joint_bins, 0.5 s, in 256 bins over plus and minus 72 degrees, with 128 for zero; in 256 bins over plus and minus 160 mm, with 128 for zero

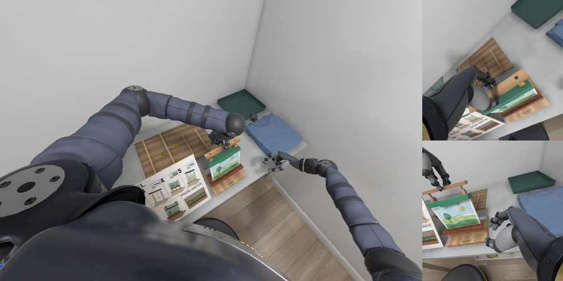R joints 28 33 -39 69 104 -60 -24, 499 -124 944, -44 62 -65, 82 58 0, 25, tips 16 27 124, 23 68 126, 7 67 125, -10 40 66, -22 39 60. L joints 73 30 -95 109 55 -100 135, 463 108 1038, -14 -18 -97, -58 -78 23, 19, tips 15 -29 124, 24 -63 125, 6 -63 125, -10 -42 56, -22 -41 51. Torso joints 886. Base. Head 22 55. Camera 117 27 1586, 53 22 -82, 38 -93 0

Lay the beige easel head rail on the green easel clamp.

128 128 128 127 128 128 128 67 128 128 128 128 128 128 128 128 128 128 128 128 128 128 128 127 128 128 127 127 129 128 10 128 128 128 128 128 128 128 128 128 128 128 128 128 128 128 128 128 128 128 128 128
